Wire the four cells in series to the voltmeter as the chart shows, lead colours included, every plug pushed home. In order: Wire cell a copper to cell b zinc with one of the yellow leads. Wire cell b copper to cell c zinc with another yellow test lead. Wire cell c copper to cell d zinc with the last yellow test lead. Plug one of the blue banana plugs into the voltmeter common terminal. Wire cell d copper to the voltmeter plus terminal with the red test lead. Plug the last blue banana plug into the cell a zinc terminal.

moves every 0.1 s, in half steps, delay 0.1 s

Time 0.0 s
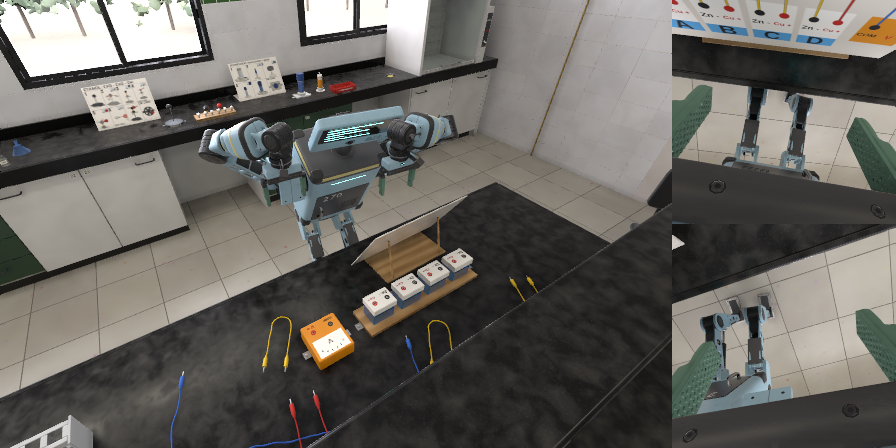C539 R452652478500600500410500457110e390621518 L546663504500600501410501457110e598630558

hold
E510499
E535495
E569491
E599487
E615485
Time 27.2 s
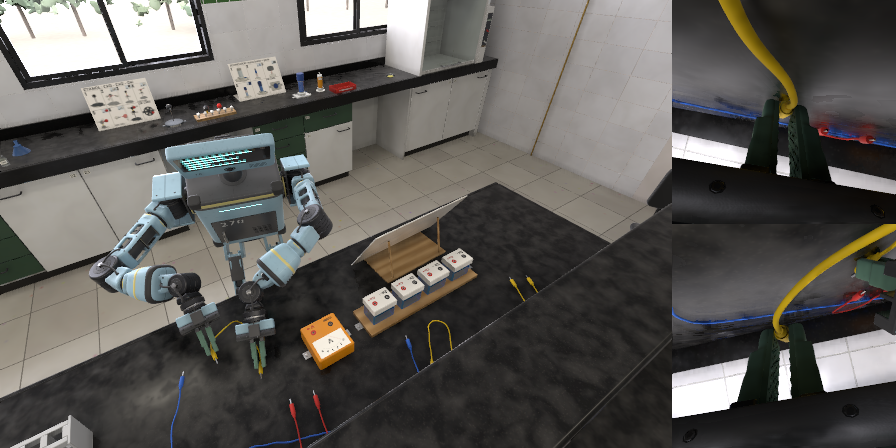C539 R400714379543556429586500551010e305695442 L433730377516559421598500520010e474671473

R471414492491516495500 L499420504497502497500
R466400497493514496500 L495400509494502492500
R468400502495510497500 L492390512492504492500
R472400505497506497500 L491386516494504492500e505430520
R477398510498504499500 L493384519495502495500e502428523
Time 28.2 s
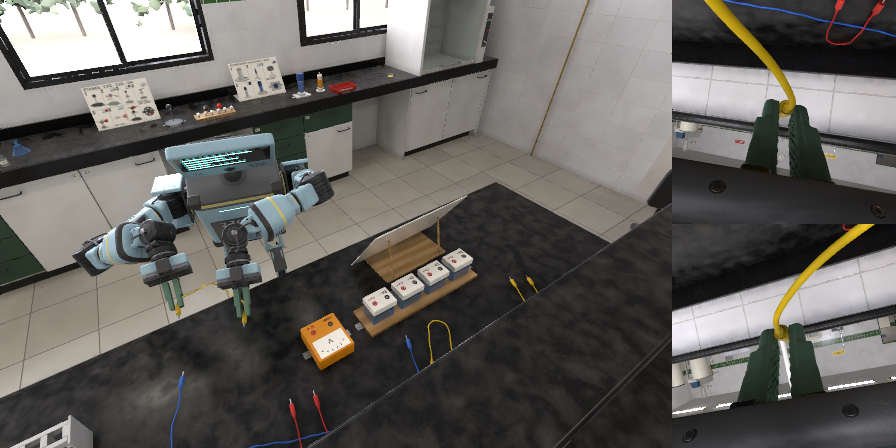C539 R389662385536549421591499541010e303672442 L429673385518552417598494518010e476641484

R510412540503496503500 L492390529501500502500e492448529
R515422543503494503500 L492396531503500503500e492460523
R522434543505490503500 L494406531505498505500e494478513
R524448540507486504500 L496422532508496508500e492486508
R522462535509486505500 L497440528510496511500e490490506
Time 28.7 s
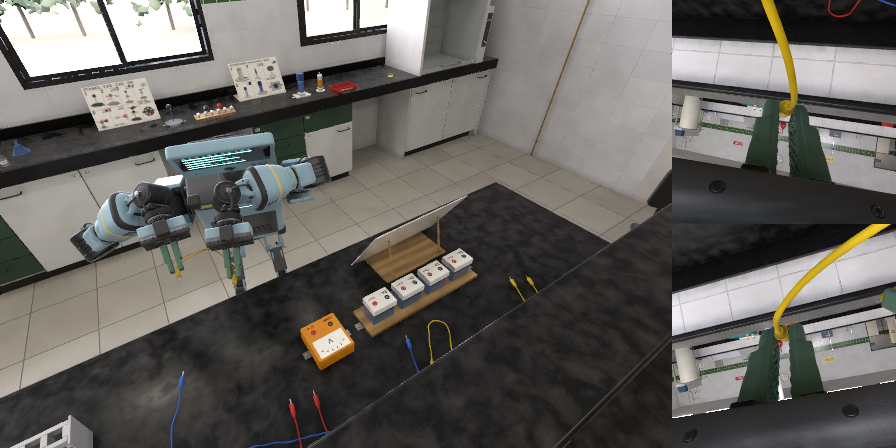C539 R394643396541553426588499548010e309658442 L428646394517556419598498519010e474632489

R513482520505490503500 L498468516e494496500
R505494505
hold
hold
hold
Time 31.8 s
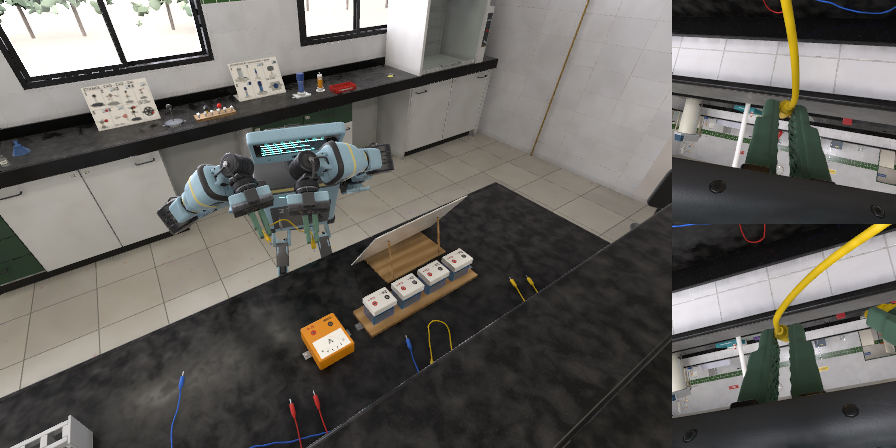C539 R448640420538556426589500546010e367656469 L480642415511559420599500513010e533631505

B497540494
B497540494
B497539495
B497538495
B497538494
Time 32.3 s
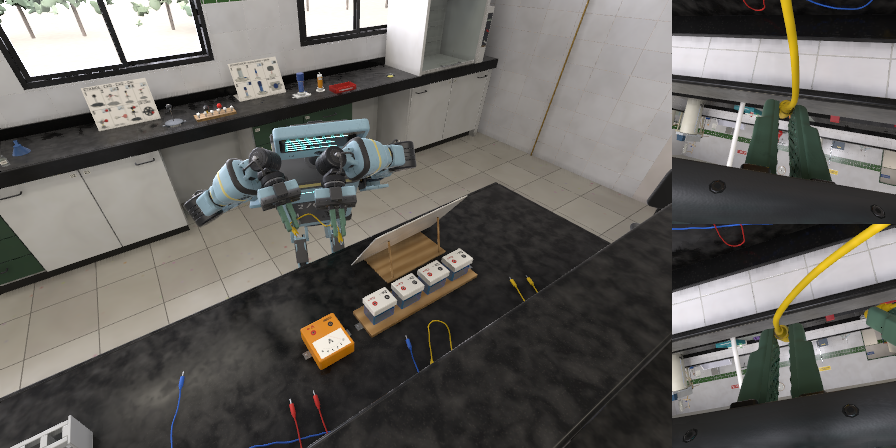C539 R466640426536556425590500544010e386656477 L498642420509559419599500511010e552631509

B497537494
B497535495
B497534495
B497532495
B497531496
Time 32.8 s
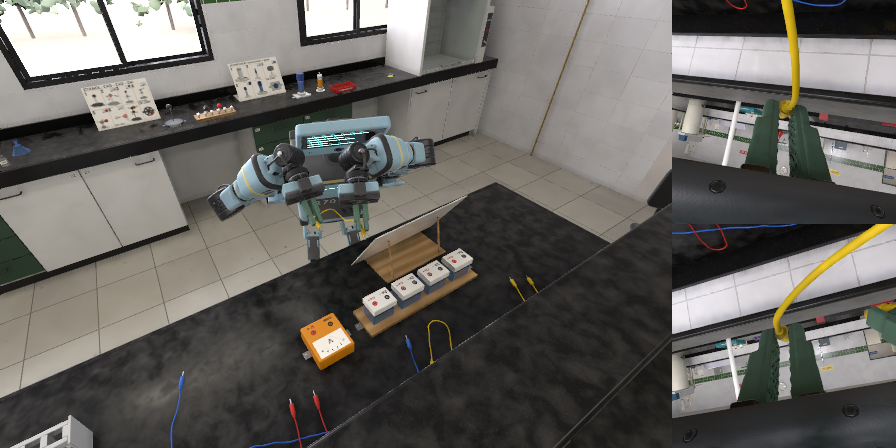C539 R483640431535556425591500542010e402656484 L514642425507559419600500509010e569631513

B498529496
B498527496
B498525496
B498523497
B498521497
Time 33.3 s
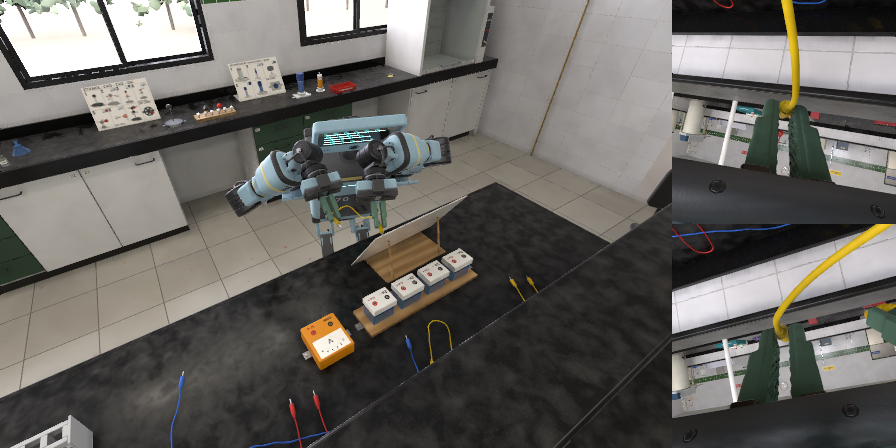C539 R493640435534556424591500541010e415656489 L524642428506559419600500508010e582631515

B498518497
B499516497
B499513498
B499511499
B499508499
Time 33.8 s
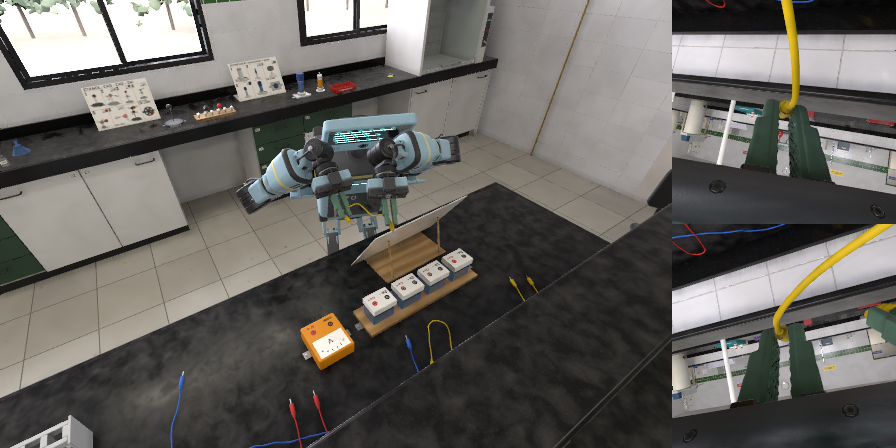C539 R500640437533556424592500540010e422656491 L531642429505559419600500507010e589631516

B500506499
hold
hold
hold
hold
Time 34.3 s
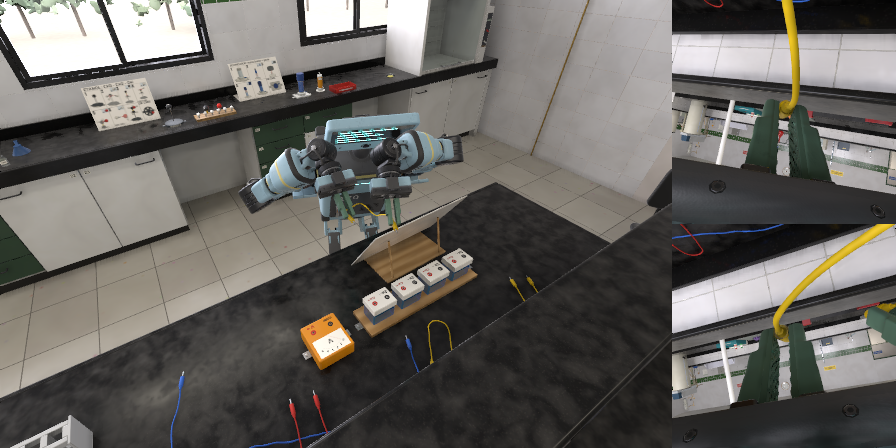C539 R501640437533556424592500540010e423656492 L532642429505559419600500507010e591631516

hold
hold
hold
hold
R504504502517510492500 L507492505511490511500
R509508507536518485500 L519486511523478523500
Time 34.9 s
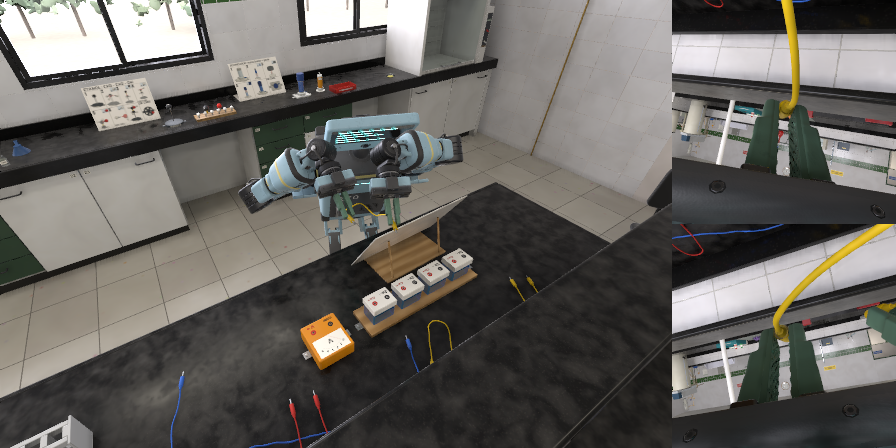C539 R501640437533557424592499539010e424656491 L532642430506559420600501507010e590631516

R517510510543522481500 L532490518527474526500
R523512511543526481500 L542500522527474526500
R532514514541528481500 L555510525525472527500
R540516517539528481500 L563520528525472527500
R548518518537530481500 L571528531525472527500e556510505
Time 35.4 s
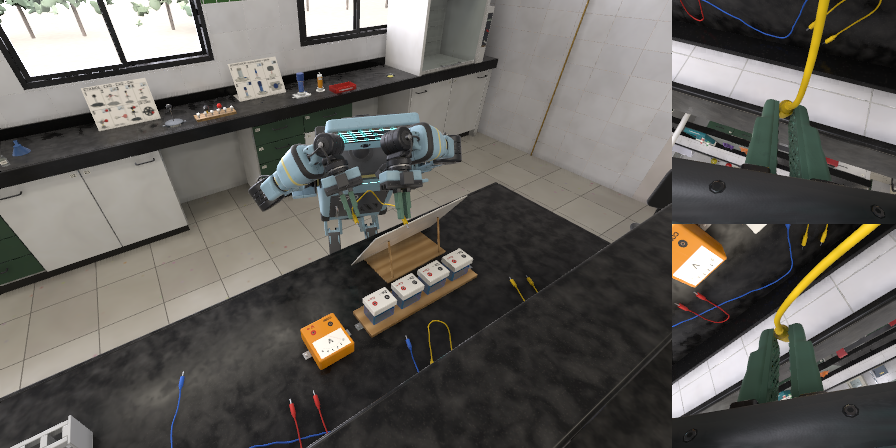C539 R508644441529579445595470507010e437651489 L545642436505579439590522537010e594632517

R554518519537532481500e551482498 L575534532527474528500e565514508
R560520520537532481500e548476502 L580540535525474527500e575520510
R564520520537534483500e554486501 L582544535525472527500
R570524521535534482500e561494498 L580550533525472527500
R574524524533534482500 L580554533525474527500
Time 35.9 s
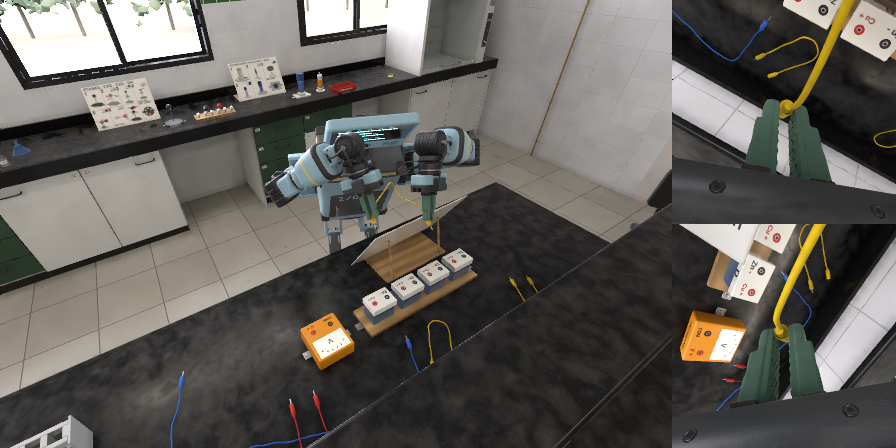C539 R524650446529589465585459466010e452648488 L566653445496591459570532564010e614638520

R576524524533536482500 L579558530525474527500
R580526522533536480500 L575558530525474527500
R582528523533536480500 L571560527527474528500
R582530521533538482500 L567562525527474528500e559544528
R582530521533538482500 L560562522525474527500
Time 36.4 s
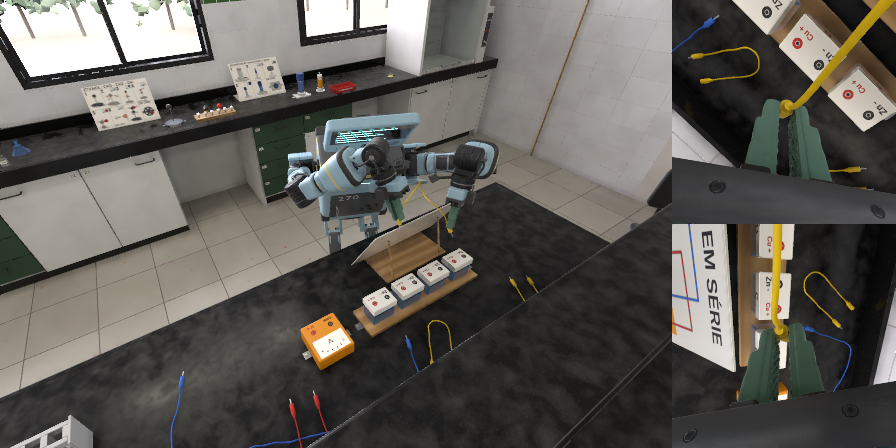C539 R544656452534592480562462431010e469650489 L584668453481595476545530584010e633651526

R582532521531536482500 L554562521525474527500
R578536520531536480500 L548562518524476529500
R572536517531538480500 L542560516526476530500
R565540514533536480500e524530499 L533558512526476530500
R557542513533534478500 L523554509526478530500
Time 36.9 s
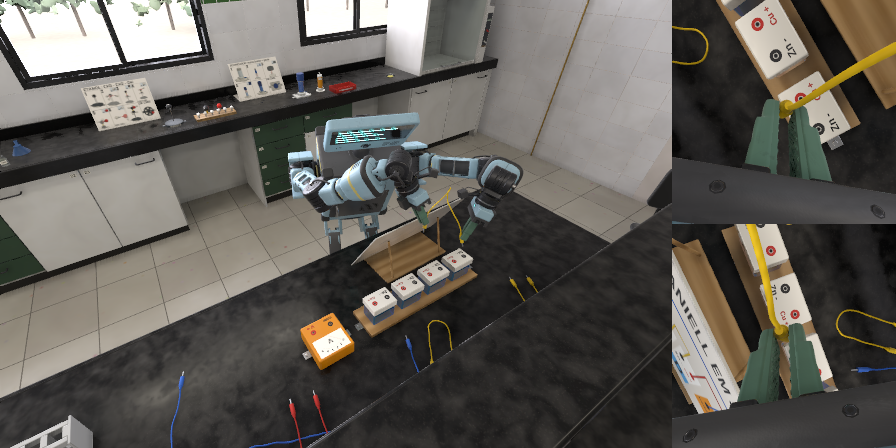C539 R565665458545589493528479406010e481657490 L597685458460591491517517597010e643664532

R543548510533534476500 L515552508527478528500
R531548506531532478500 L507546505525480525500e513530510
R514532502520520486500 L502528502514488516500
L500508500505496507500
R500500502
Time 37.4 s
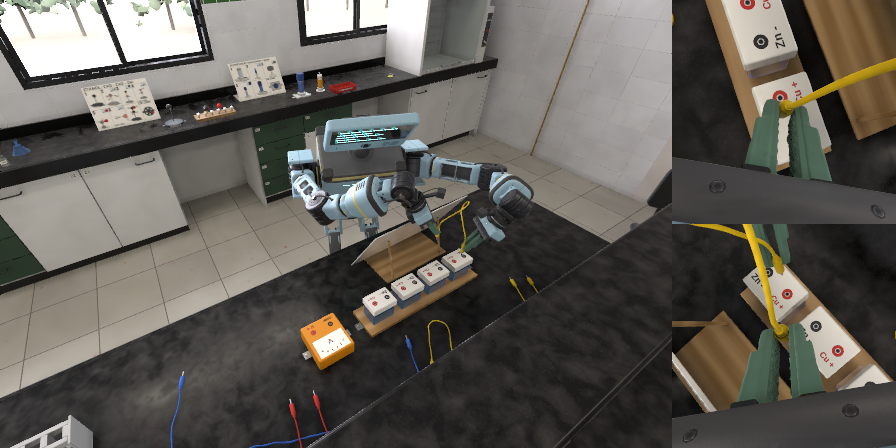C539 R573676460558581501501501400010e480668487 L600695459442581499499500600010e646670534

hold
hold
hold
L490508499498500498500
L480516499499500494500
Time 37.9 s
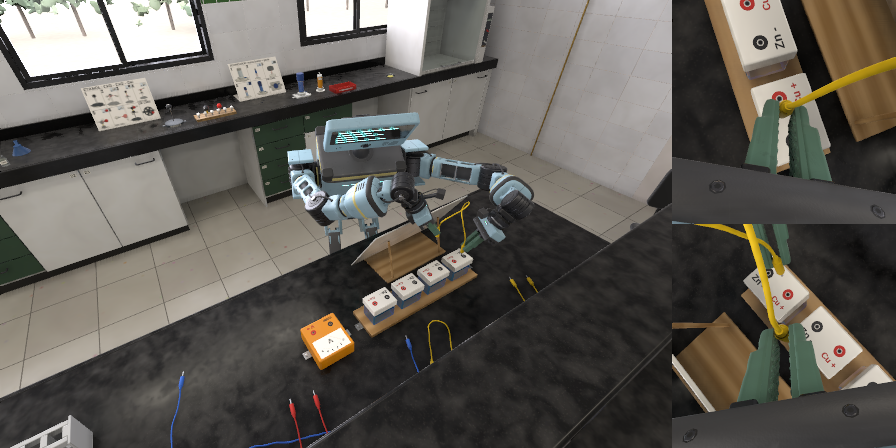C539 R574676460558581501501500400010e480668487 L599696459442582499499500600010e646670533

L476520499501500494500
L478518497501500494500
L488518498
L496514499
L500508500
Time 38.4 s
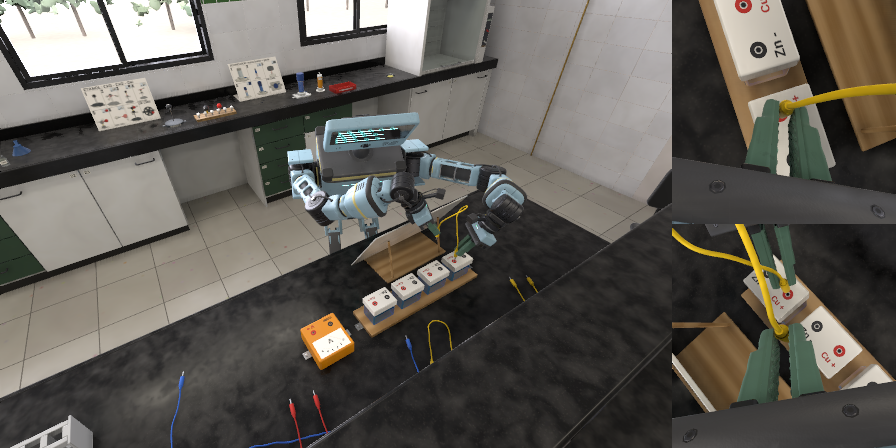C539 R573676460558581501501500400010e480668487 L595701459446584500499500600010e645671532

hold
hold
L502504502
L502508502
L500508500
L498506500
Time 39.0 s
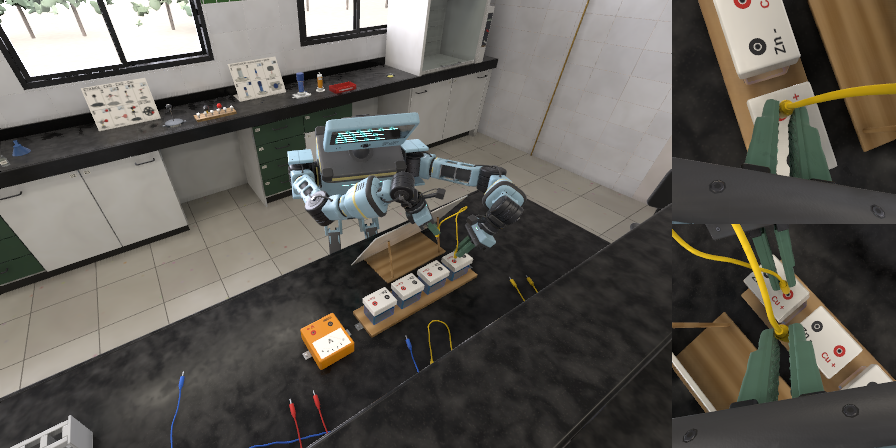C539 R574676460558581501501500400010e480668487 L595702459446584500499500600010e645672533

L496506499
L498506500
L500508500
L500510500
hold
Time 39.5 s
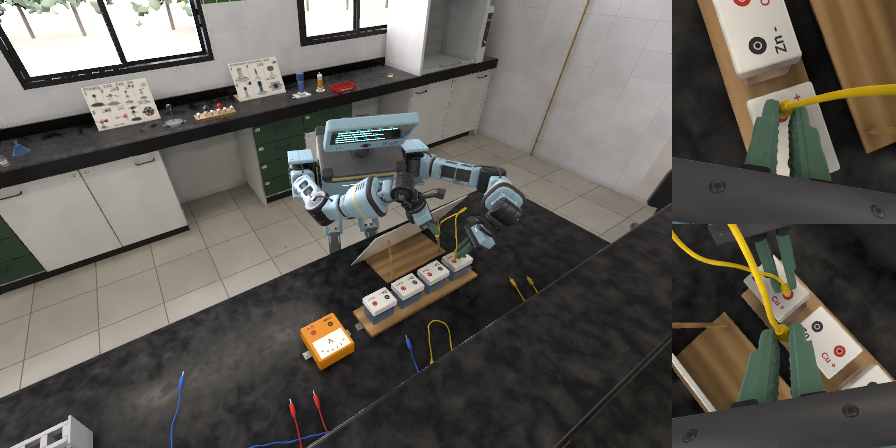C539 R574676460558581501501500400010e480668487 L595703459446584499499500600010e645673533

hold
L502510500501500508500
L504514501500500514500
L500516500500500498500e502500502
L494512499501500480500e493482493
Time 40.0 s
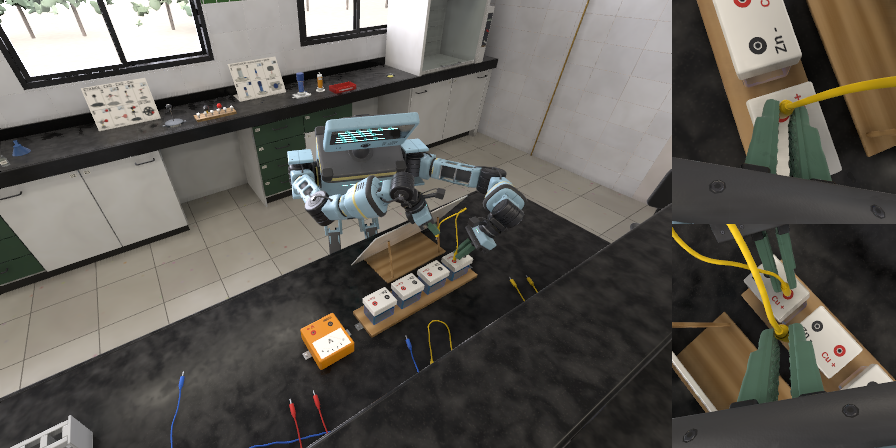C539 R573676460558581501501500400010e480668487 L595705459440580499499500600010e646674533

L498514500501500492500e497494496
L500516500500500512500
L498520502499500504500
L494522501502500486500
L494524499503500490500
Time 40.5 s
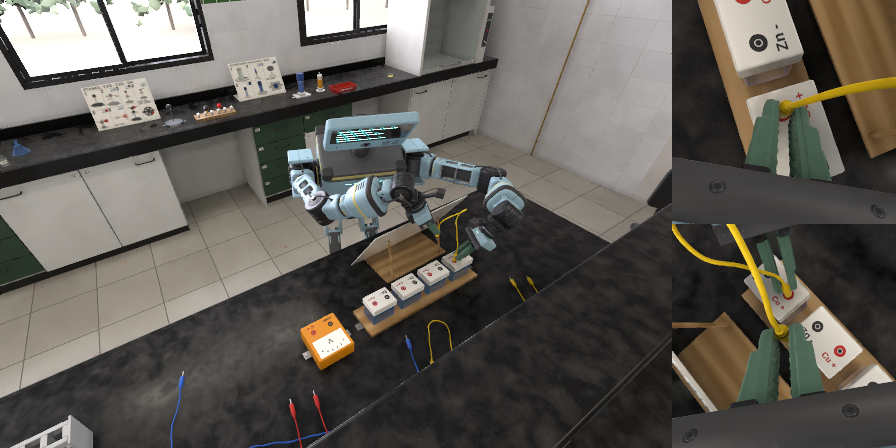C539 R574676460558582501501500400010e480667487 L595705459445583498498501600010e646673533

L496528499503502504500
L496530501
L496532501502500496500
L494532501
hold
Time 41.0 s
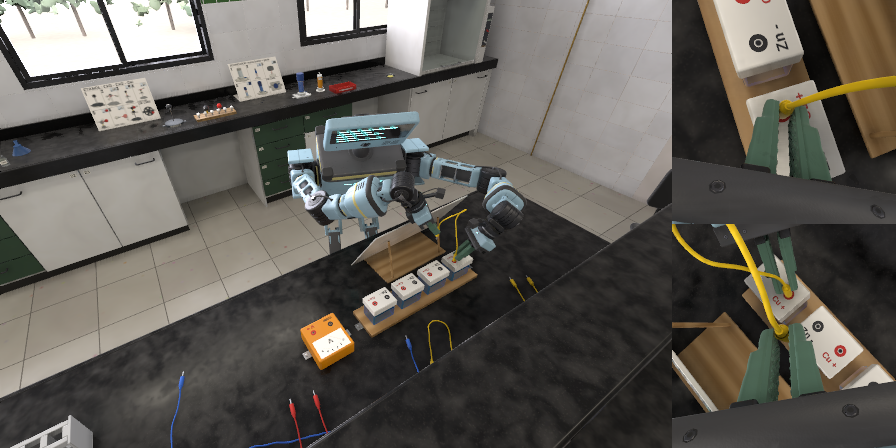C539 R573676460558581501501500400010e480667487 L595705459443582498498501600010e646674534

L496522501503502492500
L498514502503502490500
L498508502
L498506502
hold
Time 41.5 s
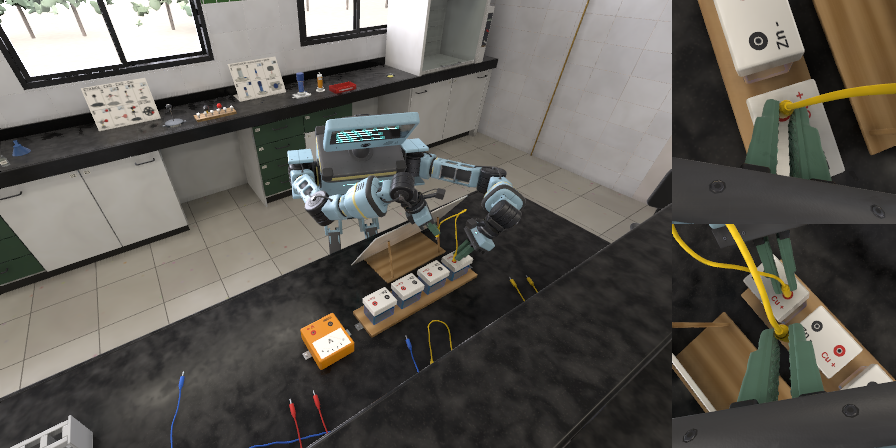C539 R573676460558581501501500400010e480667487 L595705459445584499499500600010e646674533

hold
L502502500500500512500
L502500500501500520500
L496502499500500498500
L492504497500500472500
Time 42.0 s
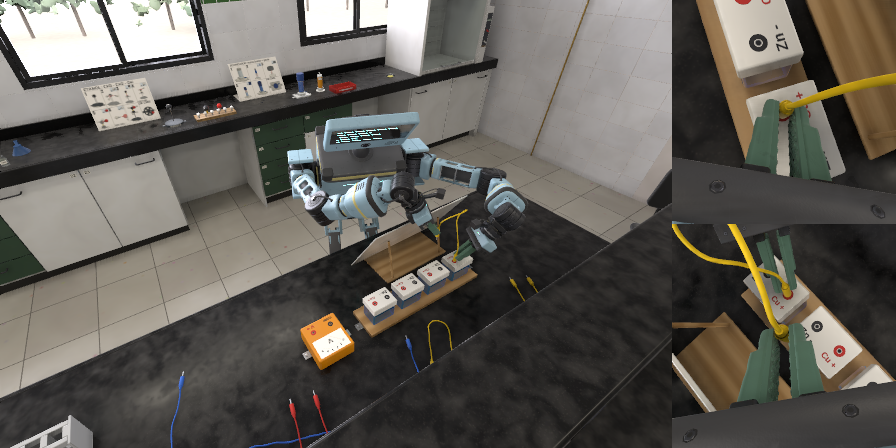C539 R574676460558582501501500400010e480667487 L595705459444583499499500600010e646675533

L497508496499500492500e497492496
L500512498499500522500e511516511
L498514502499500508500
L493516505500500482500
L494518503501500490500
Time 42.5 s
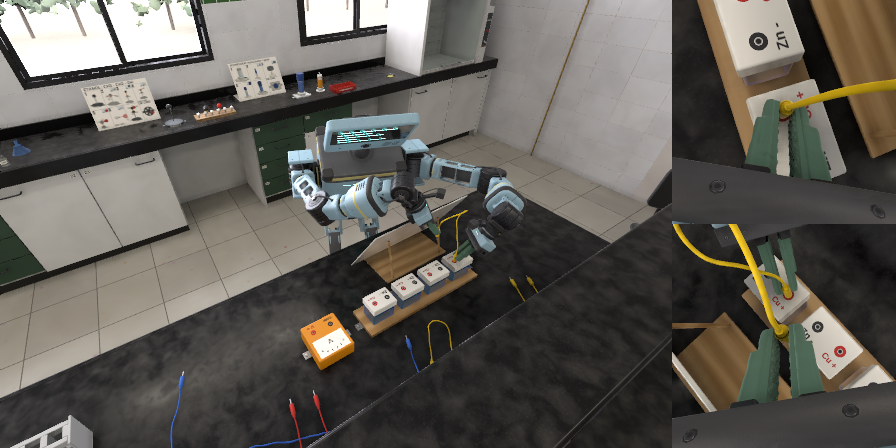C539 R574676460558581501501500400010e480668487 L595706459446584498498501600010e646673533

L498522504503502510500
L496524501
L494524499502502498500
hold
L494522499503500494500
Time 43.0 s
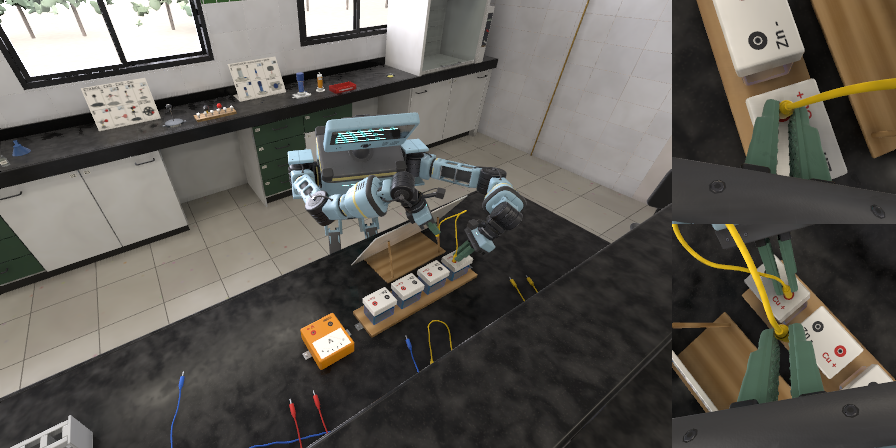C539 R573676460558581501501500400010e480668487 L595707459443582498499501600010e646675534

L496514499503500494500
L498506500501500492500
L498502500
L500498500501500496500
hold
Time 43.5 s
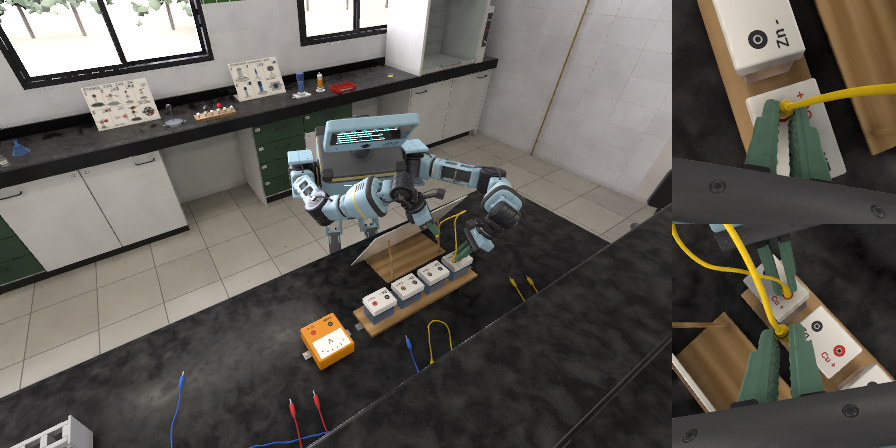C539 R573676460558581501501500400010e480668487 L595706459446584499499500600010e646674533

hold
L500498500500500500516
hold
hold
hold
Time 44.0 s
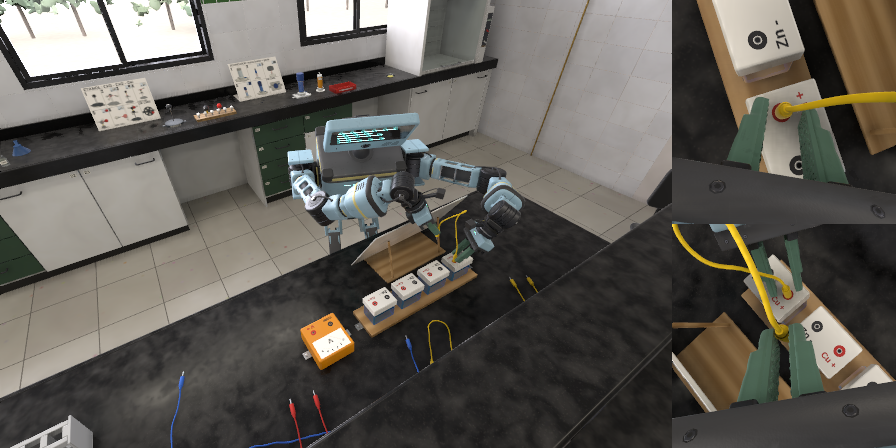C539 R574676460558581501501500400010e480668487 L595706459446584499499500600026e646674533

L504494501
L522466501
L546440504e503470506
L566456517501504496500
L580490533501506494500
L592514540
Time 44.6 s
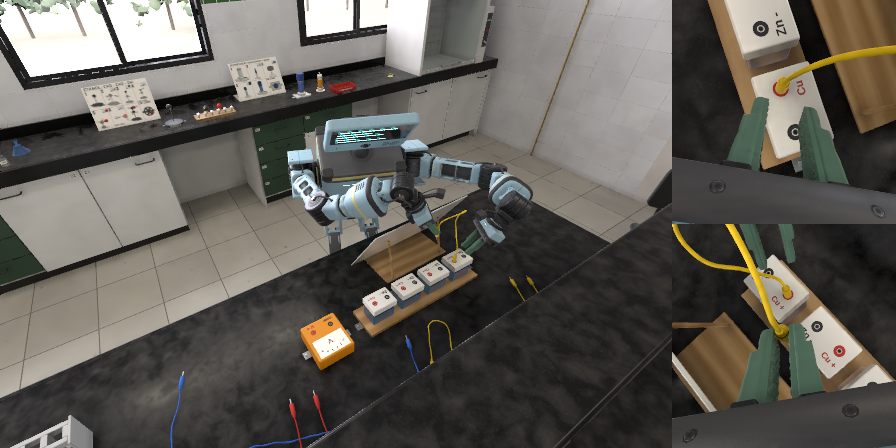C539 R573676460558581501501500400010e480668487 L608698463448585501501500600026e648670537

L595524543500500500500
L586532535500496502500e530514548
L569532527499496504500e521510537
L541518513
L514506504
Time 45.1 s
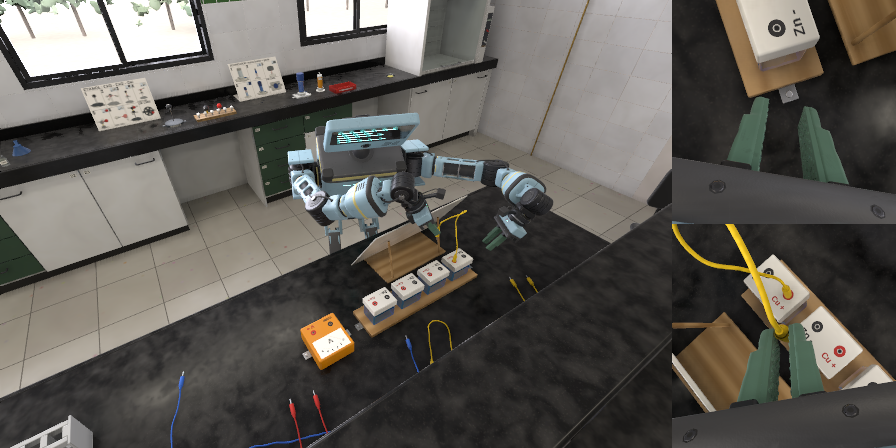C539 R574676460558581501501500400010e480667487 L628704471446584499499501600026e654673547

hold
hold
hold
R500500500
R498500498 B500499501
R496500498500502500500 B500499503
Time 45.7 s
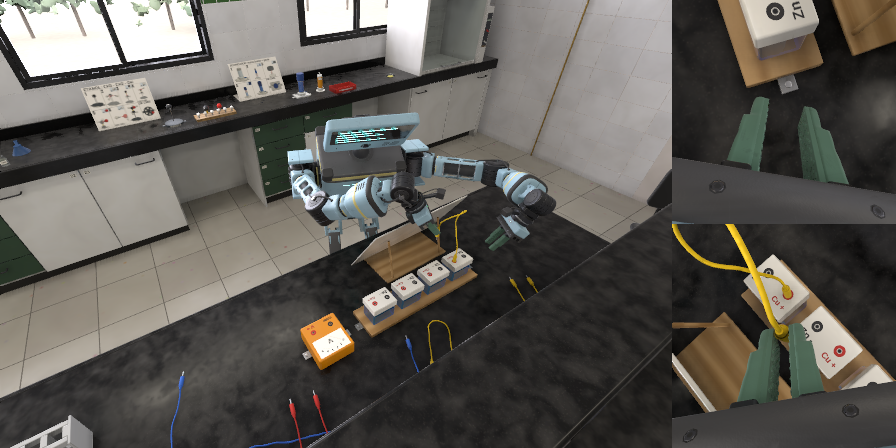C539 R573676460558582501501500400010e480668487 L628704471446584499499500600026e654674547

R494500497 L498500500500498500500 B500499504
R496500497 B500498504
R497500495500502500500 B500497505
R493500495 L500500500 B500497507
R491500493500504500500 B500497508
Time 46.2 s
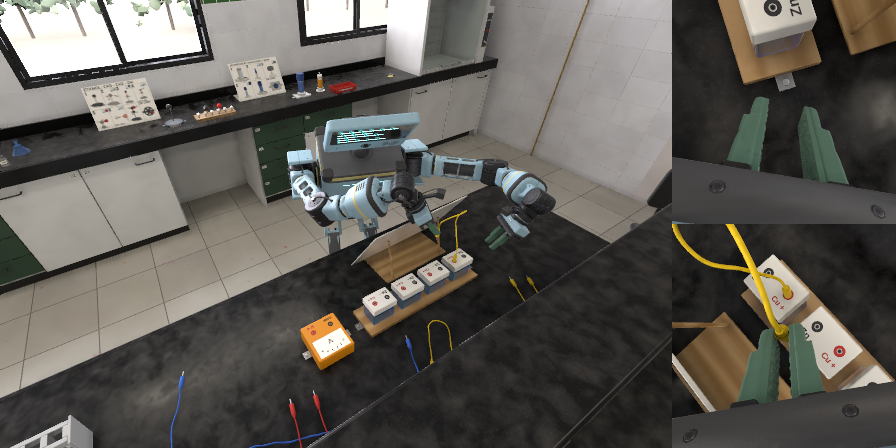C539 R573676460558581501501500400010e480668486 L629704473446584498497500600026e654674550

R491500493500504500500 B499497508
R491500493500504500500 B499496509
R489500494500504500500 B500495510
R489500494500504500500 B500495511
R488500490500504500500 B500495512
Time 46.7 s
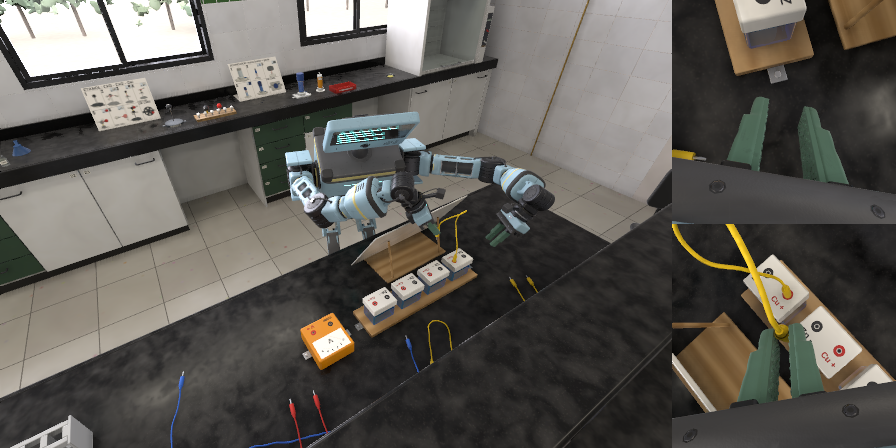C539 R573676460558581501501500400010e479668483 L631704477446584496493500600026e653674555

R488500490500506500500 B500495513
R486500489500506500500 B500494514
R484500489500506500500 B499494515
R484500488500506500500 B499493515
R484500488500506500500 B500493516
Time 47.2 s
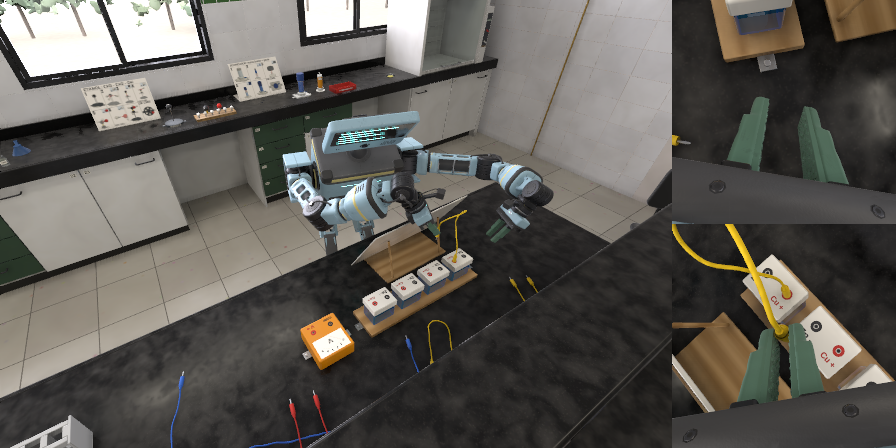C539 R573676460558582500501500400010e478669480 L634704483447584493488500599026e652674562

R482500488500506500500 B500493517
R483500487500508500500 B500493518
R483500487500508500500 B499492518
R481500486500508500500 B499491519
R479500485500508500500 B500491520
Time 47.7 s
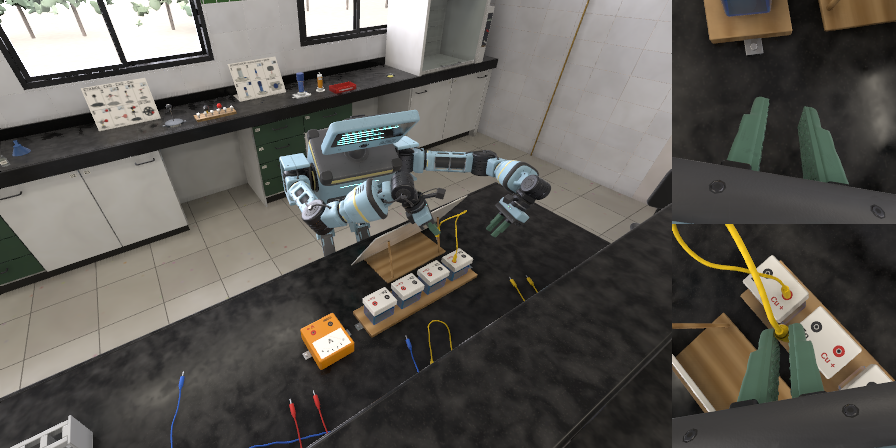C539 R573676460558582500501500400010e477670476 L637704491447584489481500598026e649674571

R478500485500508500500 B500491520
R480500483500508500500 B500491521
R478500484500508500500 B499491522
R476498485500508500500 B499491522
R478500485500508500500e475498492 B499491522
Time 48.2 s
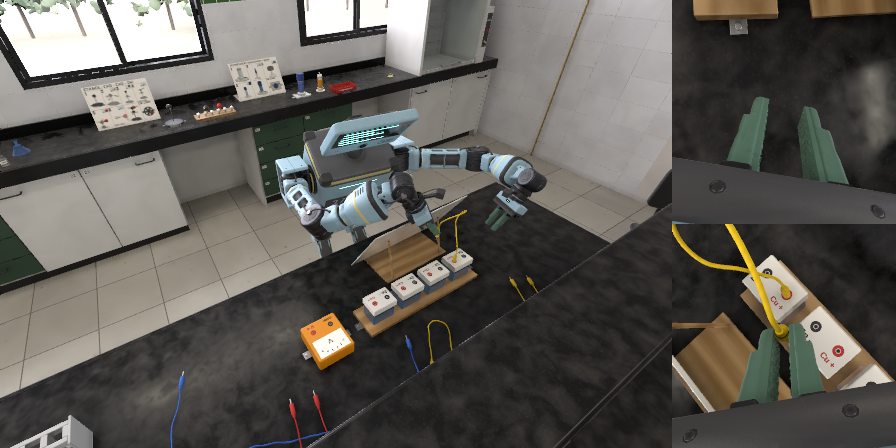C539 R573676460558582500501500400010e477671470 L639704501448584485473500596026e645674582

R477500482500510500500 B500490523
R477500482502510501500 B500490524
R475500482503510499500 B500490524
R476500484500508500500 B499490524
R476500481500510500500 B499489524
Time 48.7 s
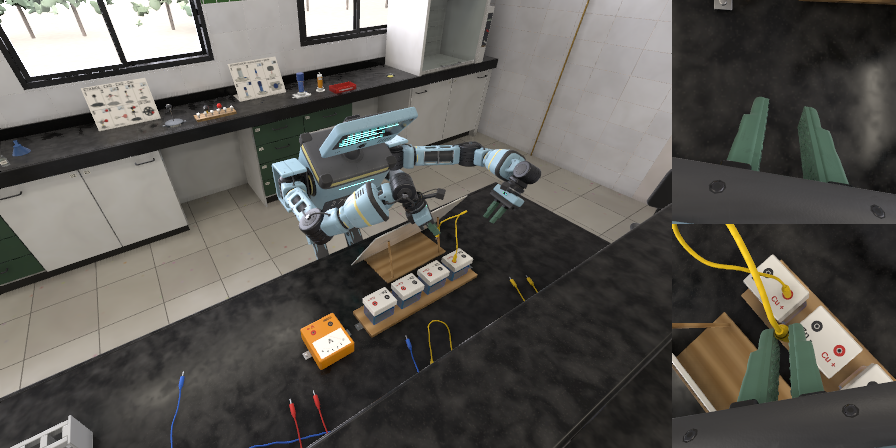C539 R573676459558581501501500400010e476671464 L642704512450584481465500594026e640674593

R475500483500510500500 B499489524
R474500481500510500500 B500489525
R476500482500510500500 B500489525
R476500481500510500500 B500489525
R474500482500510500500 B499490525
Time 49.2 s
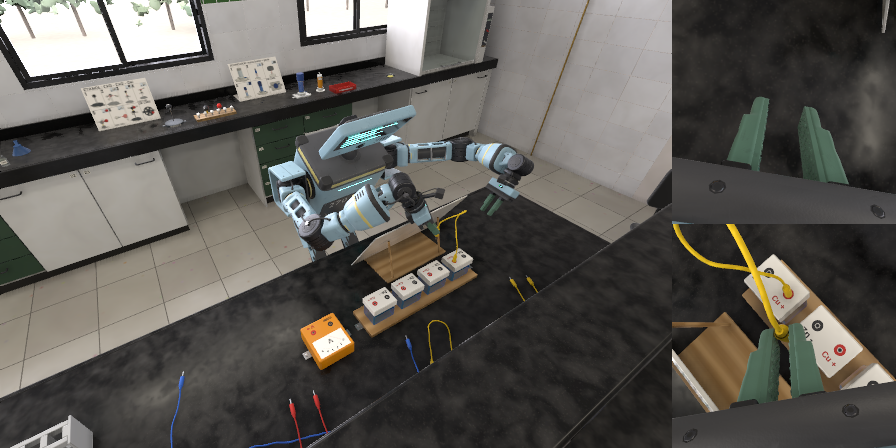C539 R573676459558581500501500400010e476672457 L643704522451584476457500590026e634674604

R474500481500510500500 B499490526
R476500482500510500500 B499489526
R475500480500510500500 B500489525
R472500480500510500500 B500489525
R474500481500510500500 B500489525
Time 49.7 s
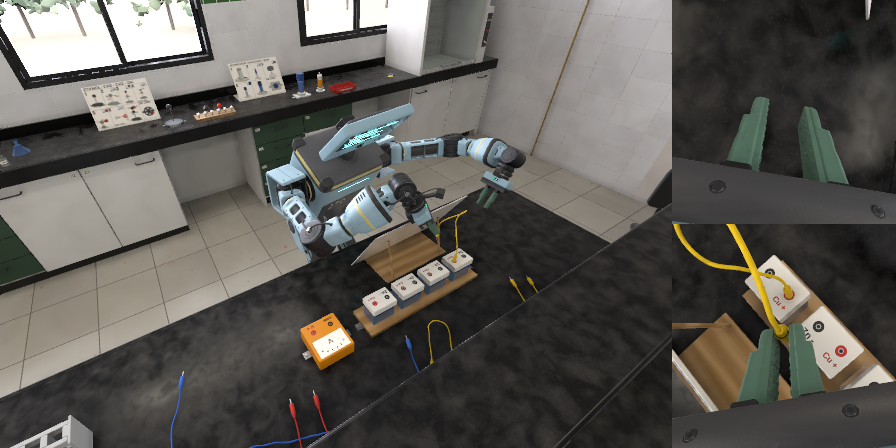C539 R573676459558581500501500400010e478673451 L643704535454584471448500585026e626674614

R477500484500510500500e475496490 B499489525
R475500483500510500500 B499489525
R473498482500510500500 B499489525
R475498480502510501500 B500490524
R477502481501508501500 B500490524
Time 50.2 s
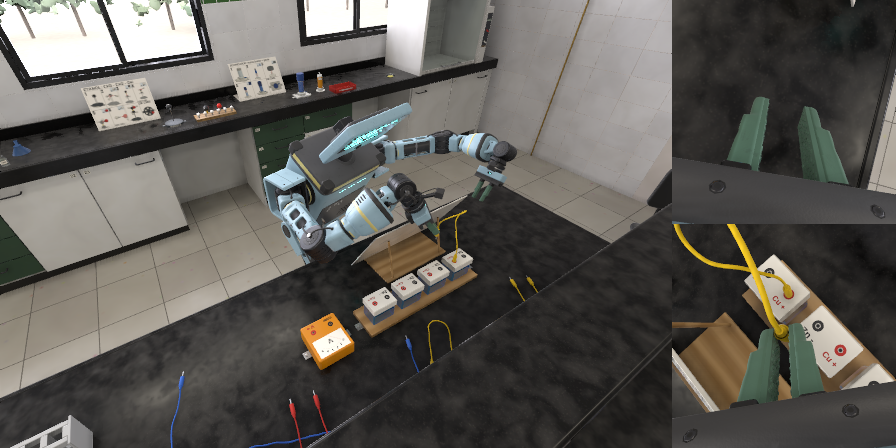C539 R573676459558581500500500400010e479673444 L642704547457584467440501580026e618674624

R478502482500508500500 B500490524
R477500483500510500500 B499490524
R476498484500510500500 B499490523
R478500485500508500500 B500490522
R478500482500508500500 B500490522
